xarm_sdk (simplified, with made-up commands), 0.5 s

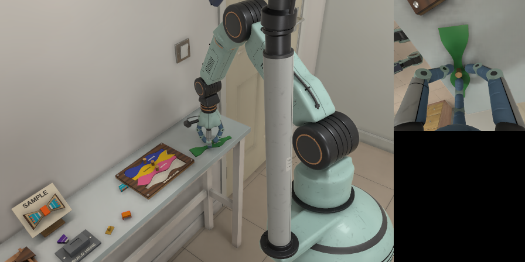R 480 -9 24, 0 0 -100, 77 -64 0, 27, tips 0 -21 146, 19 11 146, -19 11 146. Base. Camera -444 655 927, 67 -44 -60, -58 -81 -5
arm.set_servo_cartesian([480.2, -8.9, 24.0, -179.9, 0.2, 49.9])
arm.set_gripper_position(162)
arm.move_thumb(0.0, -20.8, 146.3)
arm.move_index(18.8, 10.9, 146.3)
arm.move_middle(-19.4, 10.9, 146.0)
base.move(0.0, 0.0, 0.0)

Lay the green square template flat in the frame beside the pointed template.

arm.set_servo_cartesian([480.3, -9.0, 22.0, -180.0, 0.1, 49.9])
arm.set_gripper_position(81)
arm.move_thumb(0.0, -13.1, 146.3)
arm.move_index(11.6, 7.2, 146.3)
arm.move_middle(-14.0, 7.4, 146.0)
